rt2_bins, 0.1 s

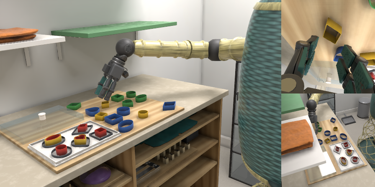R 817 -121 77, 30 43 -85, -82 57 0, 49. Camera 47 834 469, 49 -82 -31, -86 -50 -4

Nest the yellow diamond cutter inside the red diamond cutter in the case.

0 128 127 125 129 128 127 151
